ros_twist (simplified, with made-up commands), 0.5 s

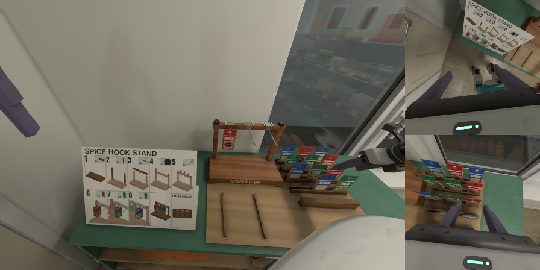R 190 -770 930, 40 -27 -88, -55 -84 0, 67. L 414 151 1279, 0 0 -100, 0 -100 0, 128. Base. Head -30 36. Camera 146 -44 1385, 70 -41 -59, -50 -87 0

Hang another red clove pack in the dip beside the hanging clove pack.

right_twist: {linear: {x: 0.015, y: -0.011, z: -0.033}, angular: {x: -0.01, y: -0.01, z: 0.02}}
right_gripper: {position: 0.067}
left_twist: {linear: {x: 0.000, y: 0.000, z: 0.000}, angular: {x: 0.00, y: 0.00, z: 0.00}}
left_gripper: {position: 0.128}
cmd_vel: {linear: {x: 0.000, y: 0.000}, angular: {z: 0.000}}
head: {pan: 0.00, tilt: 0.00}
